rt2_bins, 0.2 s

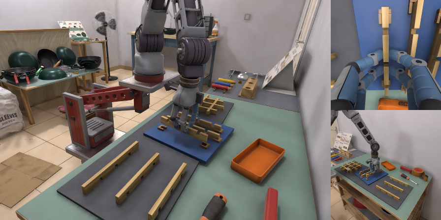R 653 -330 66, -5 1 -100, 11 99 0, 4, tips 19 -9 146, 18 11 146, -18 10 146, -18 -10 146. Base. Camera 878 -882 406, -43 80 -43, 87 49 4

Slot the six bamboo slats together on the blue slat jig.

0 128 127 123 127 130 128 255 128 128 128 128 128 128 128 128 128 128 128 128 128 128 128
